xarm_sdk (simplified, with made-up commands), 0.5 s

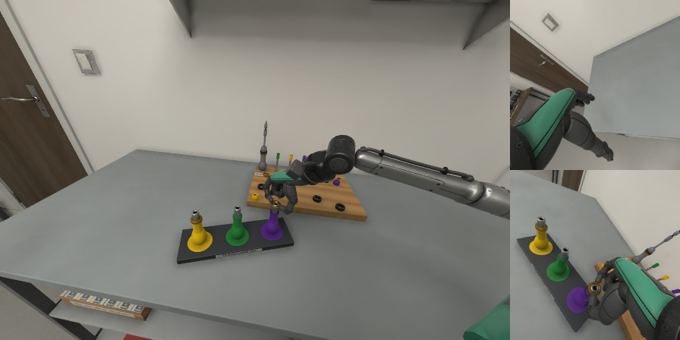R 456 -222 114, -5 14 -99, 96 29 -1, 14, tips 17 26 107, 18 66 108, 7 45 66, -10 41 59, -21 41 53. L 507 329 287, 0 0 -100, -100 0 0, 96, tips 15 12 123, 21 -106 124, 4 -106 125, -13 -107 122, -28 -104 102. Base. Head -20 23. Camera 153 -32 437, 80 -32 -51, -35 -94 5
right.set_servo_cartesian([456.4, -222.3, 113.9, -179.6, -8.3, 107.0])
right.set_gripper_position(123)
right.move_thumb(17.0, 26.2, 106.6)
right.move_index(17.6, 65.6, 108.0)
right.move_middle(6.6, 44.5, 66.3)
right.move_ring(-9.8, 41.3, 59.2)
right.move_little(-21.2, 40.8, 53.0)
left.set_servo_cartesian([506.8, 329.2, 287.4, 180.0, 0.0, -90.0])
left.set_gripper_position(850)
left.move_thumb(15.1, 12.0, 123.1)
left.move_index(21.1, -105.7, 124.2)
left.move_middle(4.0, -106.2, 125.3)
left.move_ring(-12.5, -106.9, 121.5)
left.move_little(-28.1, -104.4, 102.2)
base.move(0.0, 0.0, 0.0)
head.move(-20.5, 23.0)

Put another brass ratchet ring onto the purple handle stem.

right.set_servo_cartesian([456.4, -222.1, 101.6, -179.6, -8.3, 107.0])
right.set_gripper_position(86)
right.move_thumb(16.5, 27.6, 105.6)
right.move_index(18.4, 60.7, 106.1)
right.move_middle(6.6, 44.5, 66.4)
right.move_ring(-9.9, 41.3, 59.3)
right.move_little(-20.9, 40.8, 52.5)
base.move(-0.1, 0.0, 0.0)
